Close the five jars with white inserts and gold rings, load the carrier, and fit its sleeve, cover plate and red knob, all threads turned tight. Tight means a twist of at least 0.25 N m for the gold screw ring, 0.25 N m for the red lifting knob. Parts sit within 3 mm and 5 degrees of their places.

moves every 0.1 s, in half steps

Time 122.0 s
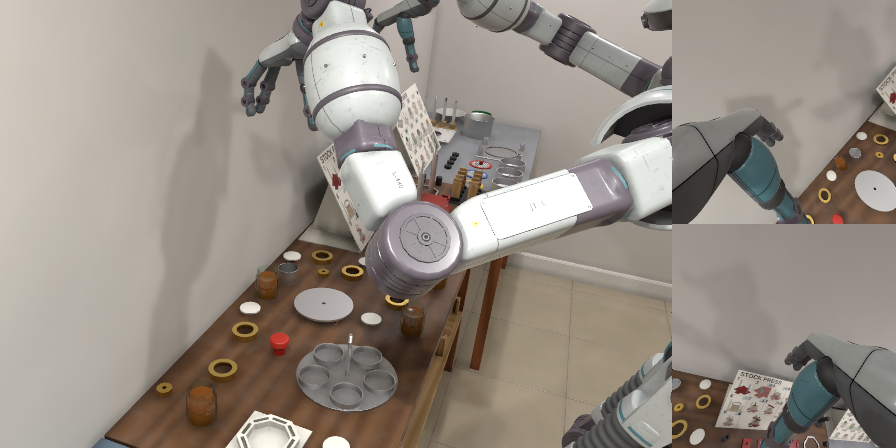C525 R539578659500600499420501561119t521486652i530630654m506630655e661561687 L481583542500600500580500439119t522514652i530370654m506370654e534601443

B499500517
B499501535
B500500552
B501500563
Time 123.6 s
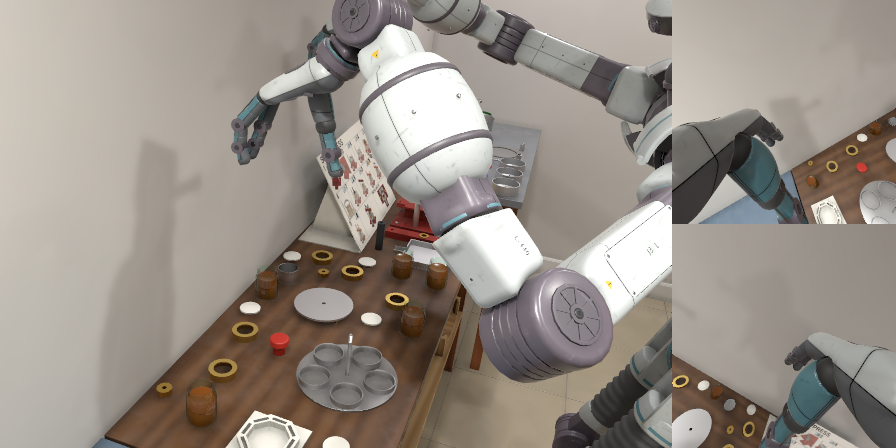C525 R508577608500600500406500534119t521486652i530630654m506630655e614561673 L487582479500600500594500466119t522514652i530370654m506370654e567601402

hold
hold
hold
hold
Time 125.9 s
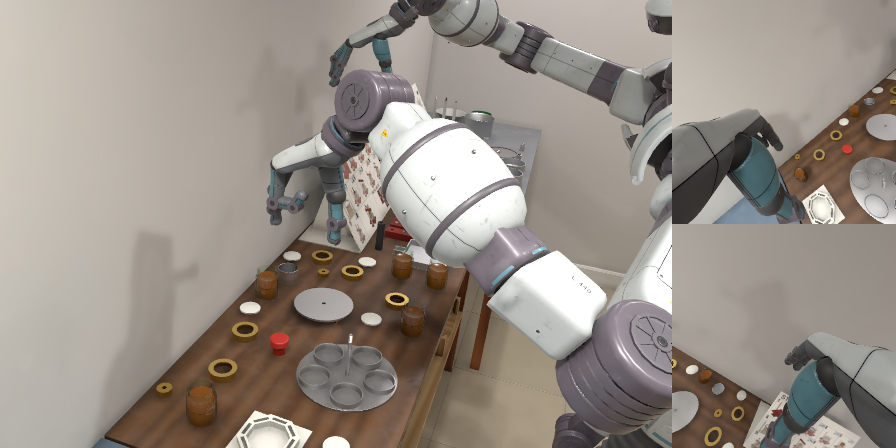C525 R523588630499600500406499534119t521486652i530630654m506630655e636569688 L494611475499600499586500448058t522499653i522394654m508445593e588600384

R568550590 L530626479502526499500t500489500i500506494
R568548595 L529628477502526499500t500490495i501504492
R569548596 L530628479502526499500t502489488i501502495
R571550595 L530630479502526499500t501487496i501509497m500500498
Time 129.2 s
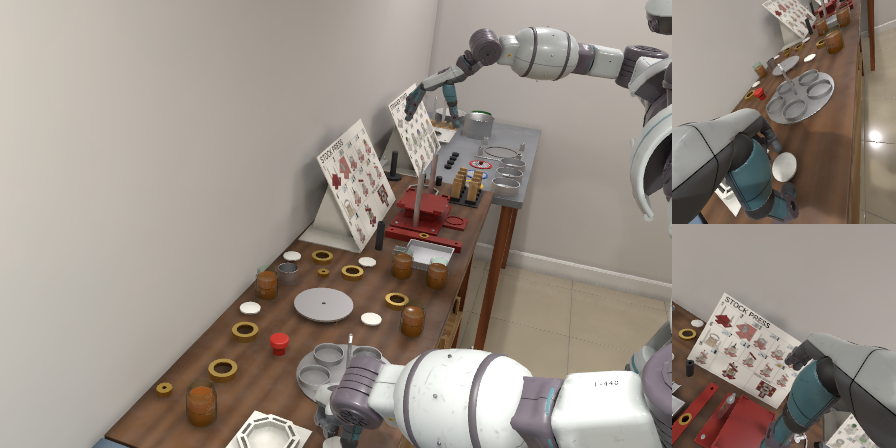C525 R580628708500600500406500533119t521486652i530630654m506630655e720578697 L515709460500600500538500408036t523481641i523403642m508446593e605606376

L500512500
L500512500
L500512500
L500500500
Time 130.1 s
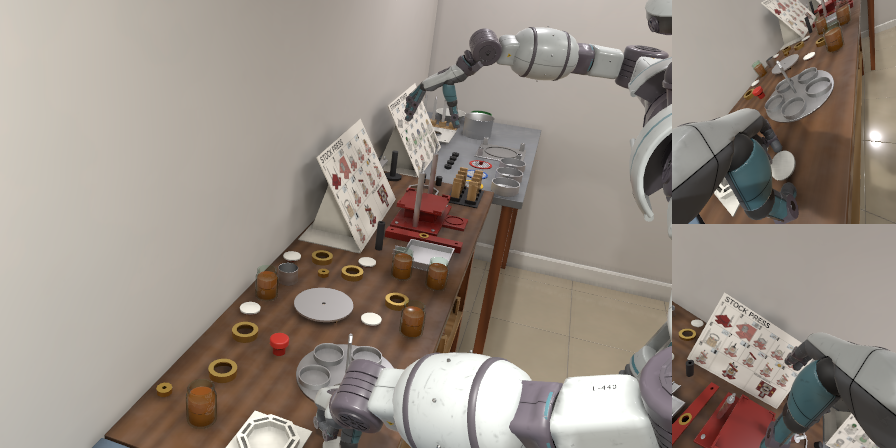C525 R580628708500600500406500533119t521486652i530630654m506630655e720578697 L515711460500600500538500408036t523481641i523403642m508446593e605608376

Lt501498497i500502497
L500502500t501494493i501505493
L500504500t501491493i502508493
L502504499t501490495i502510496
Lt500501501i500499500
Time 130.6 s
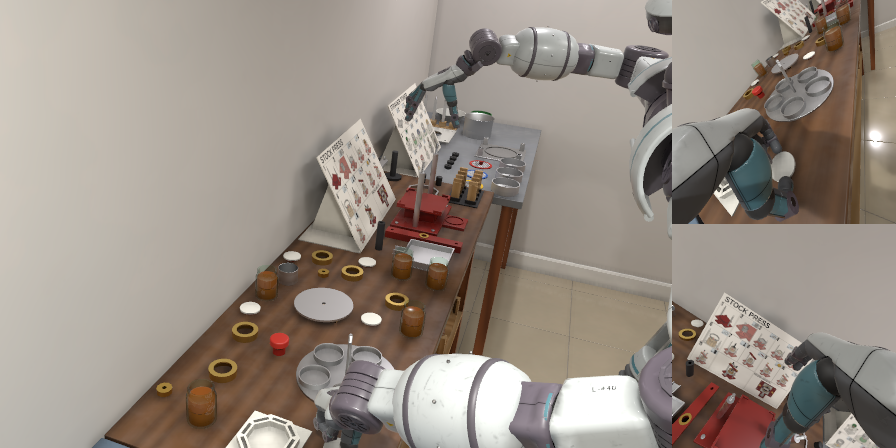C525 R580628708500600500406500533119t521486652i530630654m506630655e720578697 L515711460500600500538500408024t524473634i525411635m508446593e605608376

L500500500t500500499i500501499m500500498
Lt500498498i500503498m500501496
Lt501495497i501505498
Lt500499500i500500501m500500502
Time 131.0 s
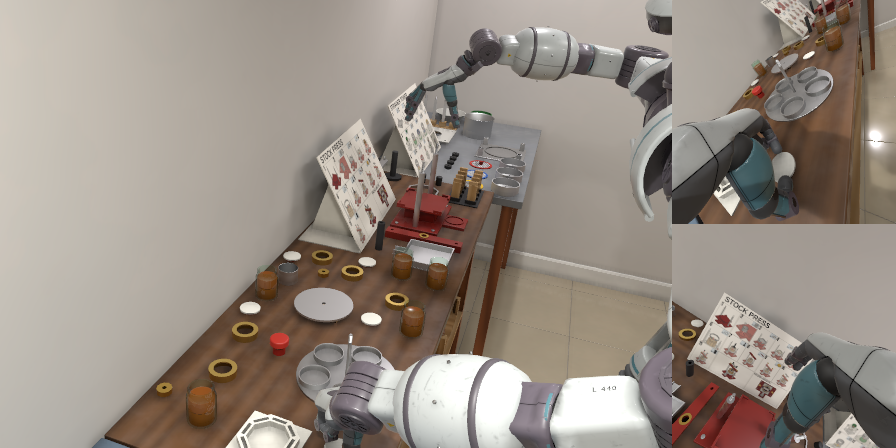C525 R580628708500600500406500533119t521486652i530630654m506630655e720578697 L515711460500600500538500408024t524473633i525411635m508446590e605608376

Lt500498500i500502500m500499502
L502496503t500495499i501504499m500499498
L512480514t500494498i501506498m500500496
L525462529500496500500m500500496
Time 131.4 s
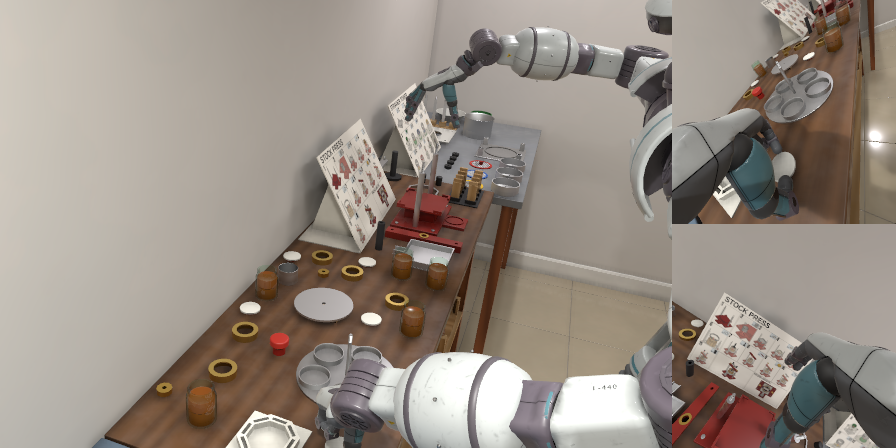C525 R580628708500600500406500533119t521486652i530630654m506630655e720578697 L516710461500600500538500408024t524473633i525411635m508445589e605607376

L550454557500492500500m500500496
L573456583500490500500m500500496
L584460598500488500500m500500496
L584460602500488500500m500500496
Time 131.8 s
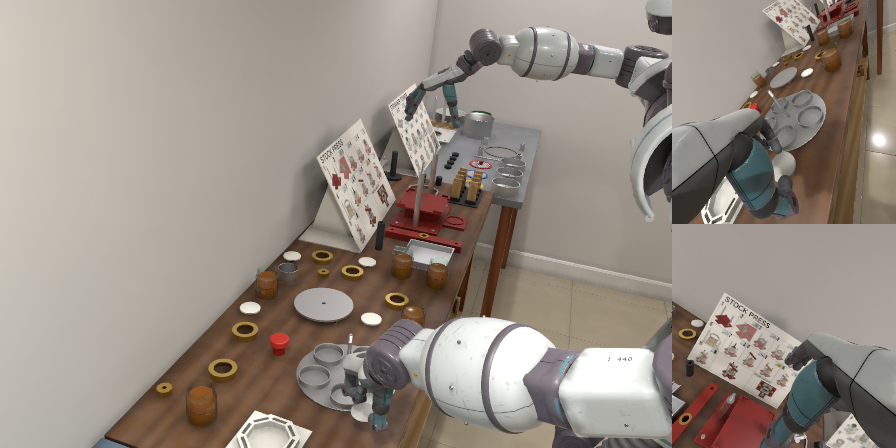C525 R580628708500600500406500533119t521486652i530630654m506630655e720578697 L526702473499600500544500410024t524473633i525411635m508445585e605599374

L580462604502488499500
L574462605502488499500m500500496
L566462610502488499500
L558460617502488499500
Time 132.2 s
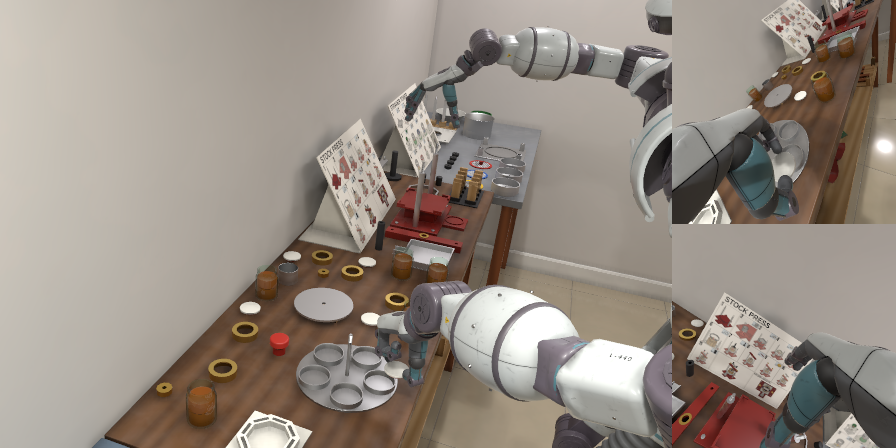C525 R580628708500600500406500533119t521486652i530630654m506630655e720578697 L544692498500600500552500415024t524473633i525411635m508445580e605608376

L547460622502486499500m500499499
L538460626500486500500
L530462628500488500500
L523462629500488500500
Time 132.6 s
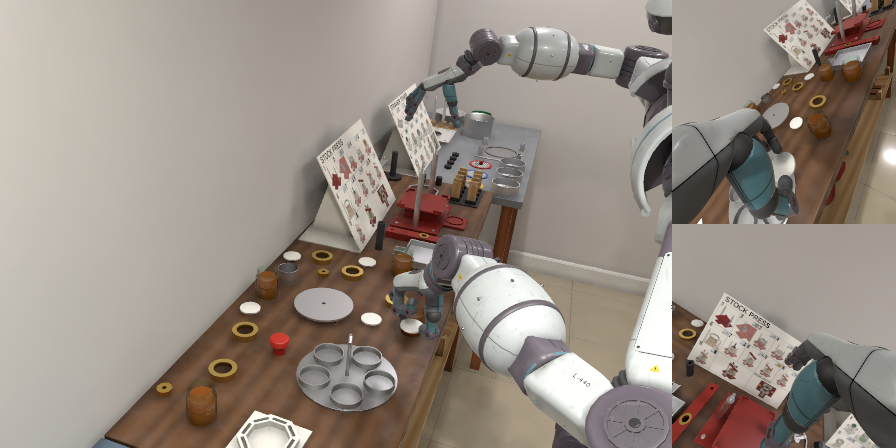C525 R580628708500600500406500533119t521486652i530630654m506630655e720578697 L552684524500600501560500420025t524473633i525411635m508444579e599637392

L519462629500488500500
L518466623498488501500
L514482591498492501500
L509498554500496500500
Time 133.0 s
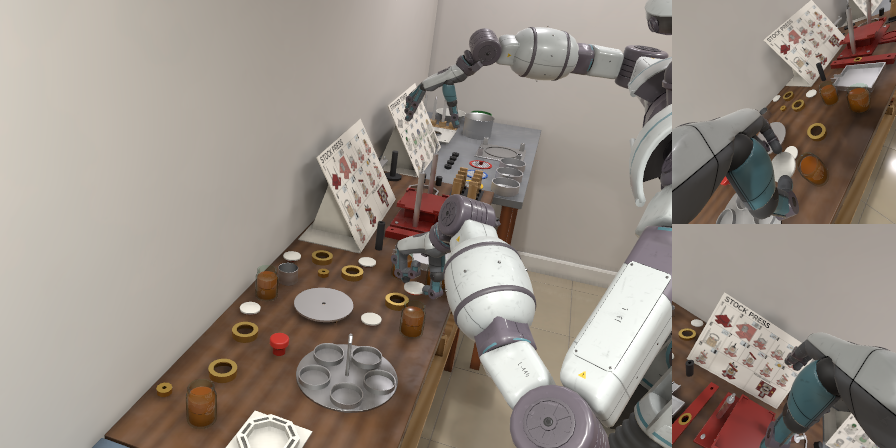C525 R580628708500600500406500534119t521486652i530630654m506630655e720578697 L555678547500600500566500425025t524473633i525411635m508444579e589658420

L505506525500498500500
L502504512
L501502506
hold
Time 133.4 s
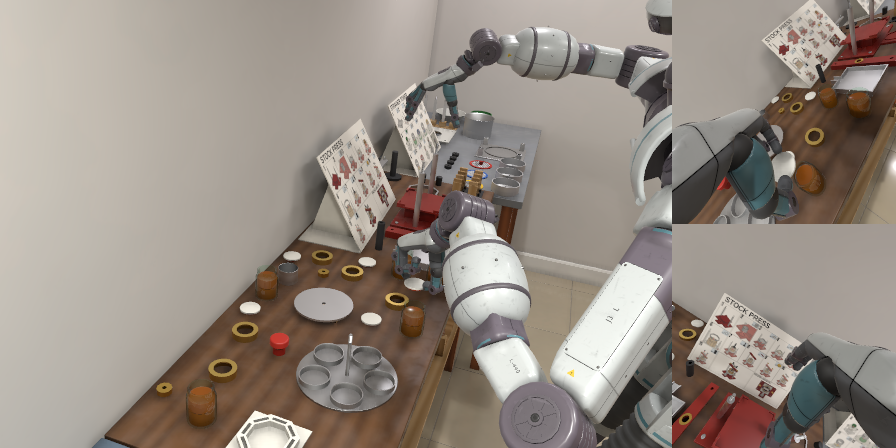C525 R580628708500600500406500533119t521486652i530630654m506630655e720578697 L556678552500600500567500426025t524473633i525411635m508444579e588661425

hold
hold
hold
L506516506502500499500
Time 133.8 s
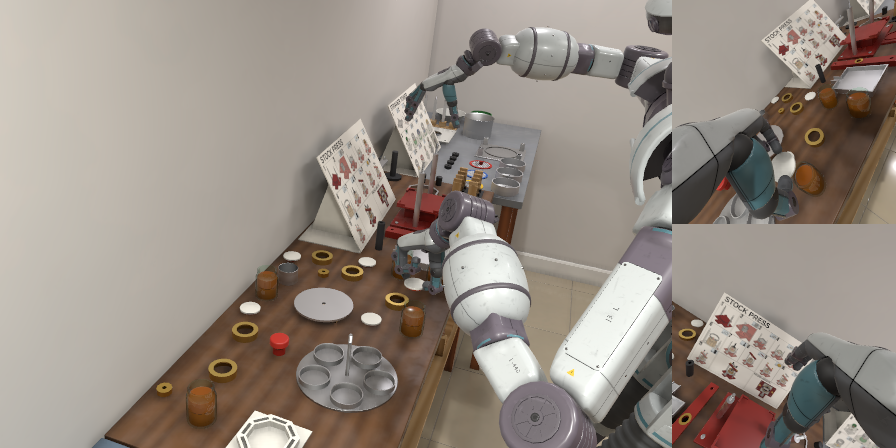C525 R580628708500600500406500533119t521486652i530630654m506630655e720578697 L556678552500600500567500426025t524473633i525411635m508444579e588661424

L511532512
L511550512502500499500e520514498
L508558510e524512494
L502554503502498499500e523512492
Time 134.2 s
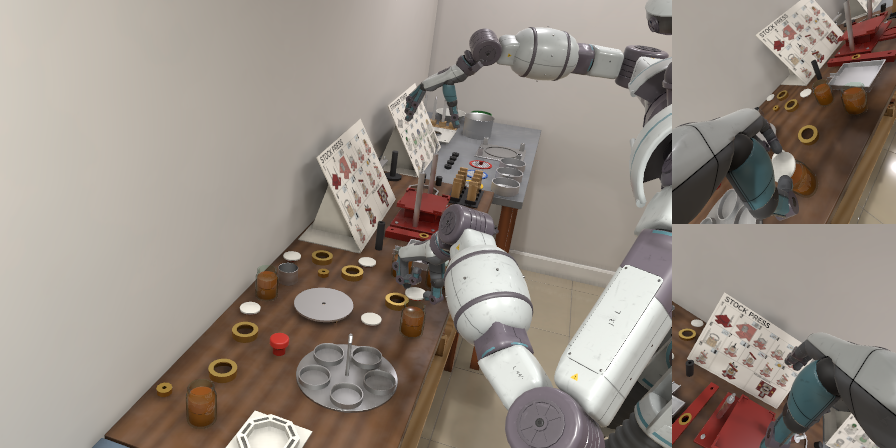C525 R580628708500600500406500533119t521486652i530630654m506630655e720578697 L558686554501600501567500426025t524473633i525411635m508444579e592664424

L503540501
L502522499
L500506500
hold
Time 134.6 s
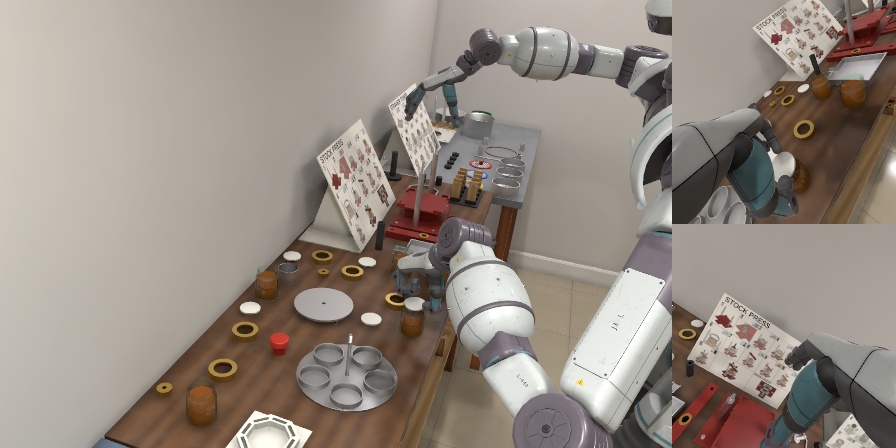C525 R580628708500600500406500533119t521486652i530630654m506630655e720578697 L558693555501600502568501427025t524473633i525411635m508444579e595665424

hold
L500502500t501496499i501505498
L500500500t500499500i500502500
L498476501500502500500t500501500i500499500
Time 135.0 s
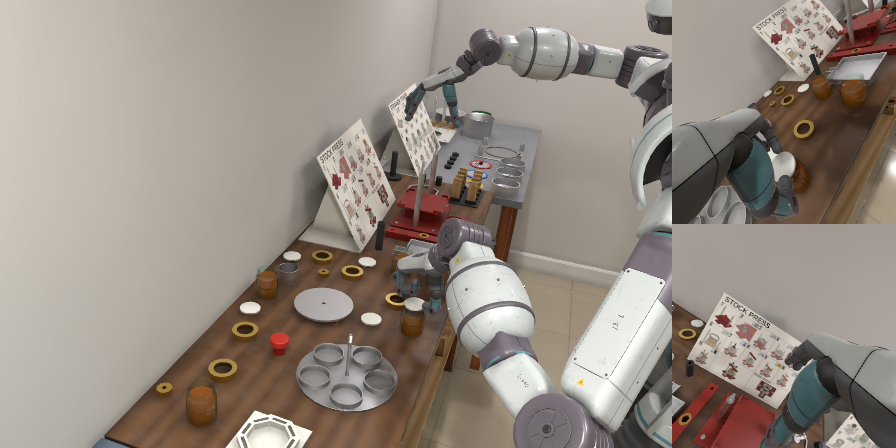C525 R580628708500600500406500533119t521486652i530630654m506630655e720578697 L558693555501600502568501427025t524473633i525411635m508444579e595665423

L491448505500508500500
L459432516498526501500t500502500i500498500m500501502
L427444529498546501500t500505503i499495503m500501507
L403482535500560500500t498506506i498493507m500502509
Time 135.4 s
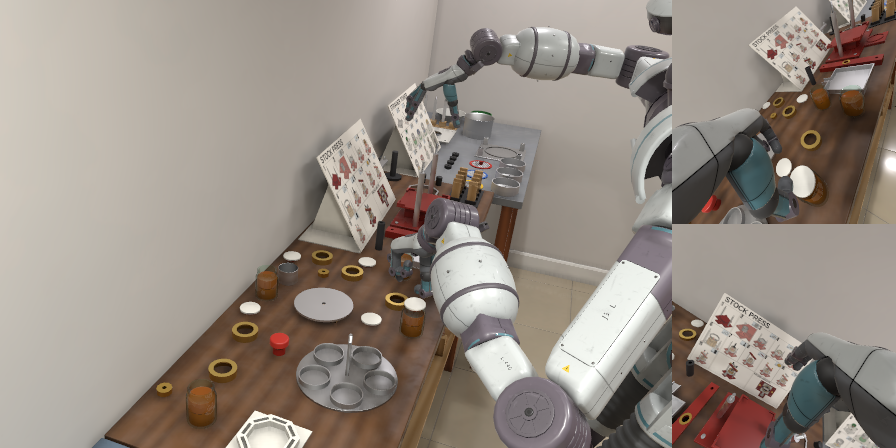C525 R580628708500600500406500534119t521486652i530630654m506630655e720578697 L551682558500600501554500416028t524475634i525409636m508445581e584659426

L401532536499560498500t497505506m500501509
L425578526500546500500t498502504m500500507
L456600515503528501500t499501502m500499505
L485592506
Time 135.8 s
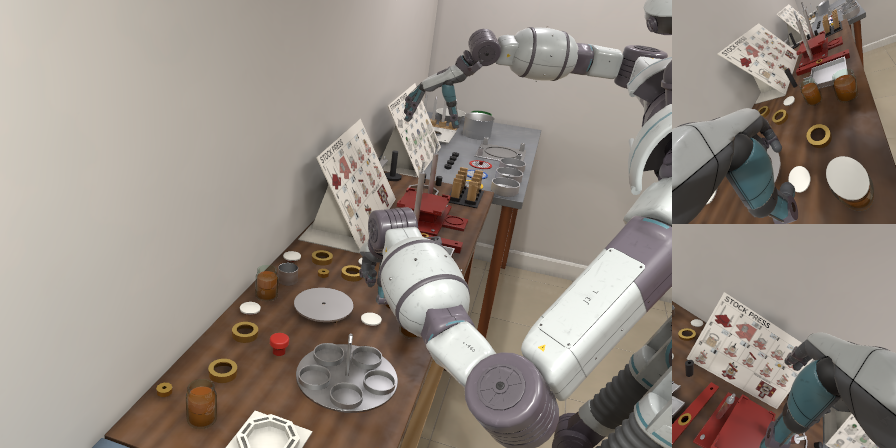C525 R580629708500600500406500533119t521486652i530630654m506630655e720578697 L535694563500600500523500403035t521480640i523403642m508446591e576655432

L496564500
L499540498t502501500
L500524500500500500500t501501500
L501512502
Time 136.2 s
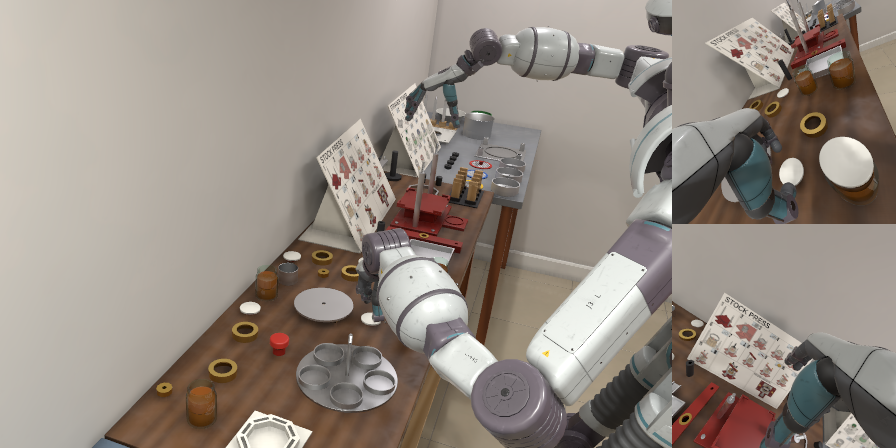C525 R580628708500600500406500533119t521486652i530630654m506630655e720578697 L535703563500600500522500402036t523481641i523403642m508446593e579658432

hold
hold
hold
hold
L500502500
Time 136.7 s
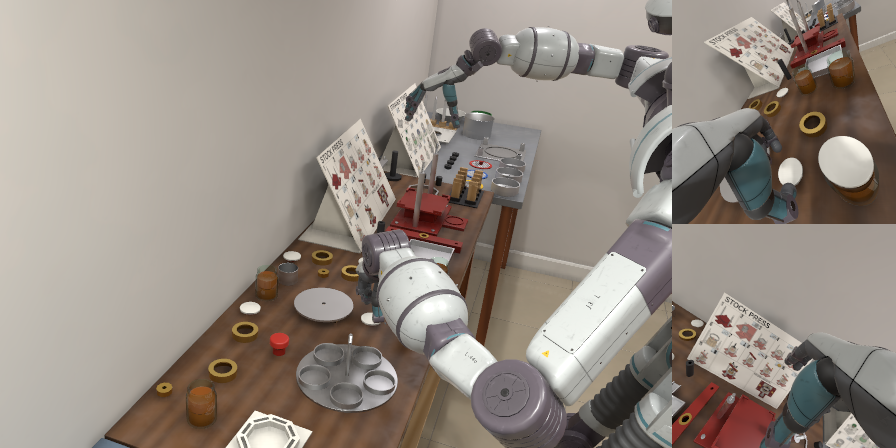C525 R580628708500600500406500533119t521486652i530630654m506630655e720578697 L535704564500600500522500402036t523481641i523403642m508446593e579658432

L500508500
L500512500
L500512500
L500510500
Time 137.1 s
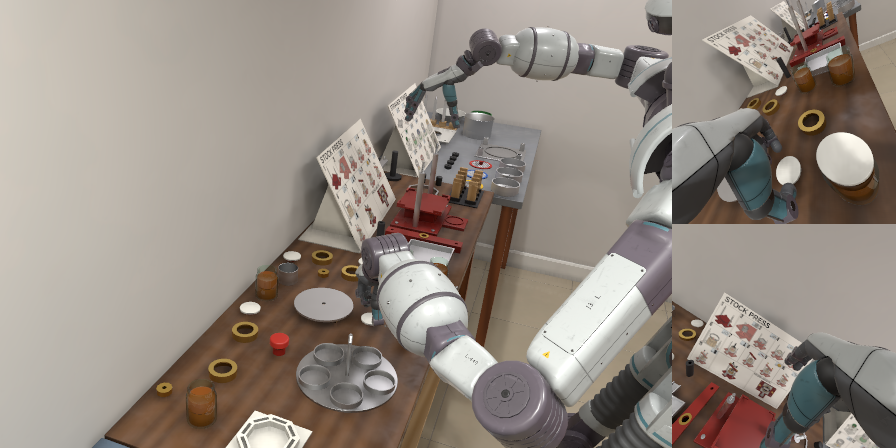C525 R580628708500600500406500533119t521486652i530630654m506630655e720578697 L535706564500600500522500402036t523481641i523403642m508446593e579659432

L500510500
L500510500
L500510500
L500510500
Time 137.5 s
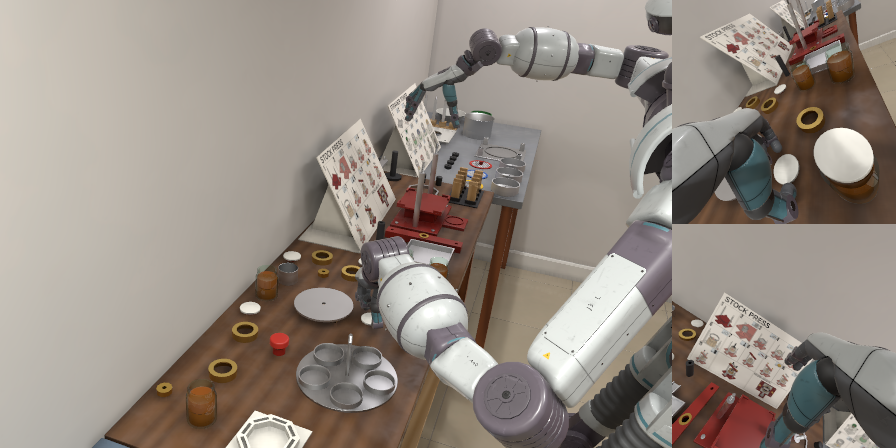C525 R580628708500600500406500533119t521486652i530630654m506630655e720578697 L535708564500600500522500402036t523481641i523403642m508446593e580659432

L500510500
L500510500
L502512499
L502512499
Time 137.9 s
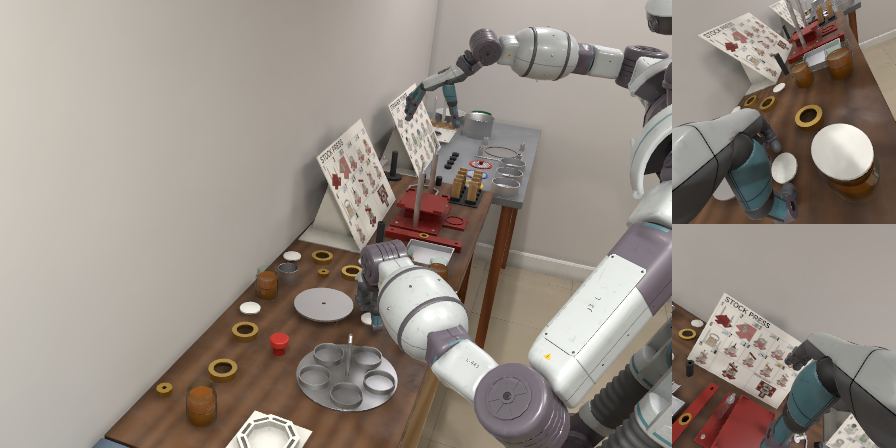C525 R580628708500600500406500533119t521486652i530630654m506630655e720578697 L535710564500600500522500402036t523481641i523403642m508446593e581660433

L500500500
hold
hold
hold
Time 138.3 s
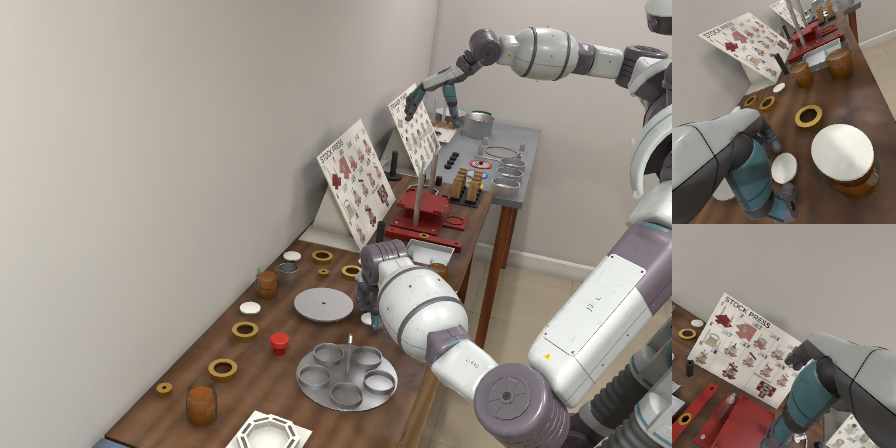C525 R580628708500600500406500533119t521486652i530630654m506630655e720578697 L535710564500600500522500402036t522481641i523403642m508446593e581660433

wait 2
L502502499t501498498i500502498
L500504500t502494493i502505493
L500504500t502491493i502508493
L500502500t501490495i502509496
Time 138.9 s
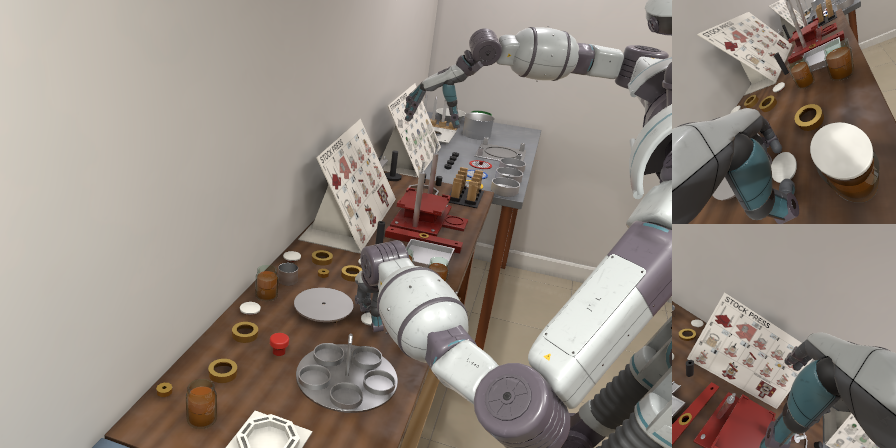C525 R580628708500600500406500533119t521486652i530630654m506630655e720578697 L535711564500600500522500402028t524476635i525408636m508446593e581660433

Lt500501501i500499500
Lt500500499i500501499m500500498
Lt500499498i500502498m500501496
Lt500497497i500504498
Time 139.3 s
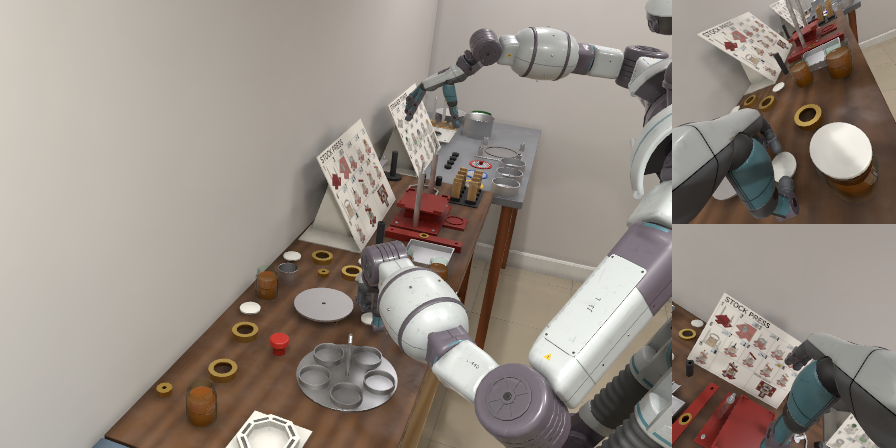C525 R580628708500600500406500533119t521486652i530630654m506630655e720578697 L535711564500600500522500402025t524474634i525411635m508446592e581660433

Lt500495499i500505499m500500496
L500496500i501506499m500500496
L501472502t500495499m500500496
L506442506t501494498m500500496
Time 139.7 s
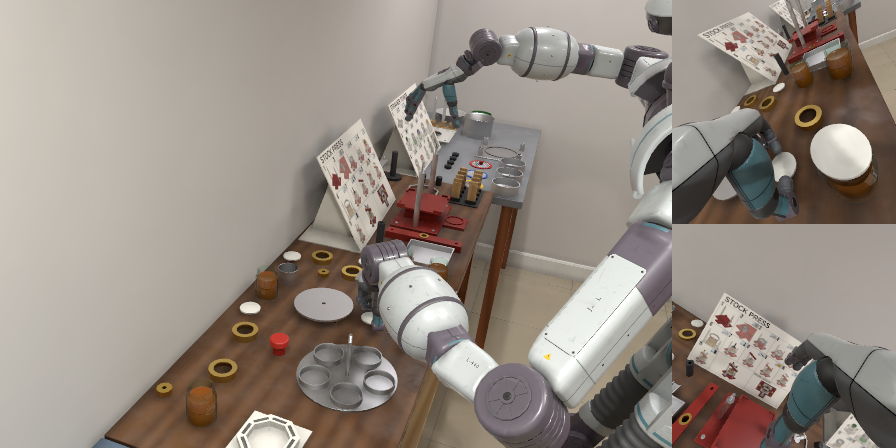C525 R580628708500600500406500533119t521486652i530630654m506630655e720578697 L535710563500600500522500402024t524473634i525411635m508446586e580660432

L522416524i501506498m500500496
L540408544
L561418565t500494498m500500497
L572432577
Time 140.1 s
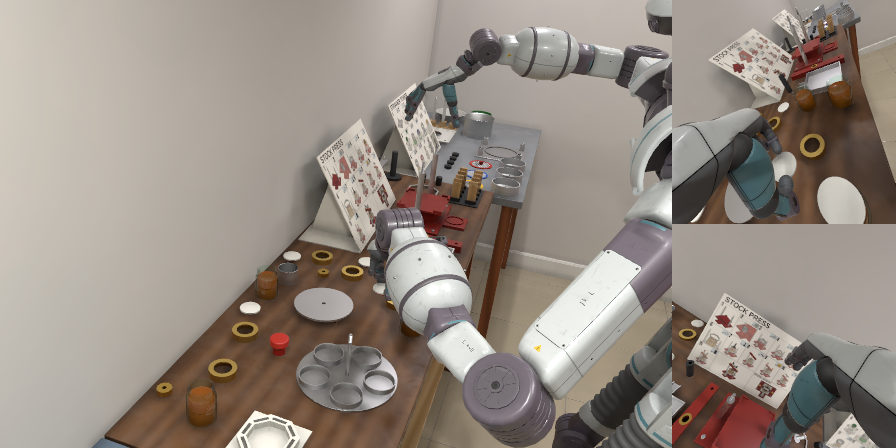C525 R580628708500600500406500533119t521486652i530630654m506630655e720578697 L541693570500600501522501403024t525473633i525411635m508446582e576659438

L580450586m500499498
L582458590
L586466589m500498498
L586468589
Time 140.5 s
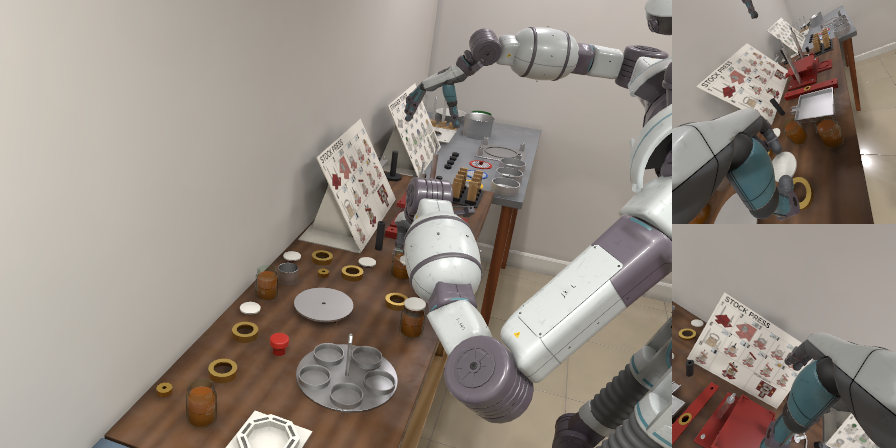C525 R580628708500600500406500533119t521486652i530630654m506630655e720578697 L559682590500600500522500402025t525473633i525411635m508445579e573664456

L583470589500502500500
L579476584
L557490562
L534502536
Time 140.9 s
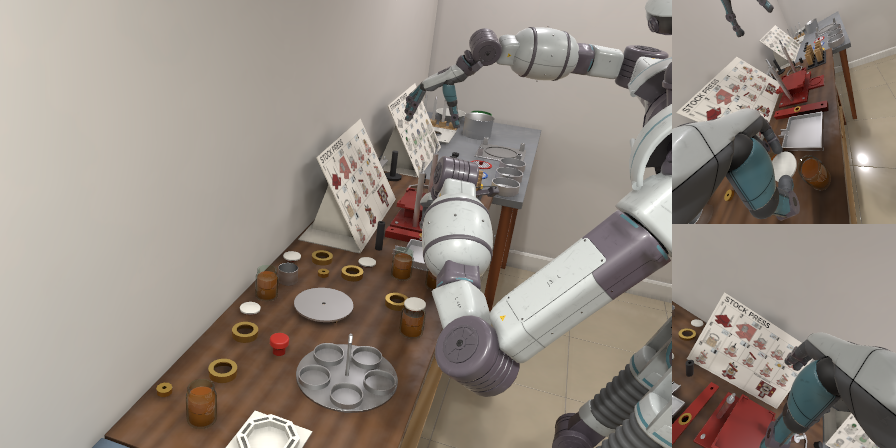C525 R580628708500600500406500534119t521486652i530630654m506630655e720578697 L575677607500600500521500402025t525473633i525411635m508444578e573668476

L515506515
L508504507
L505502504
hold
